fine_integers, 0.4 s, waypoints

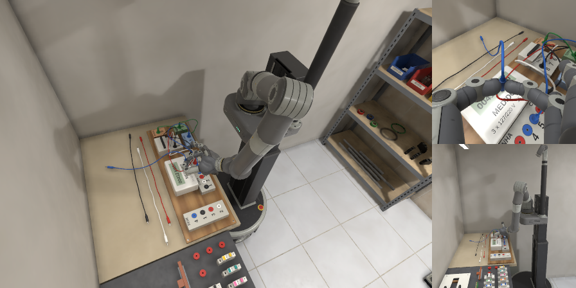R 399 62 1035, 58 -67 -46, -77 -63 -6, 4, tips 0 -16 158, 30 94 177, 0 11 161, -30 94 177. Base. Camera 635 671 1952, -34 -55 -76, -90 41 11
39878,6243,103522,21384,-10624,13379,377,0,-1629,15845,3034,9413,17676,0,1078,16104,-3034,9410,17694,0,0,0

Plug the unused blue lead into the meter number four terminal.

39621,6220,103631,21374,-10631,13416,0,0,-734,15270,3034,9403,17684,0,-335,15269,-3034,9400,17702,-6654,6,-19
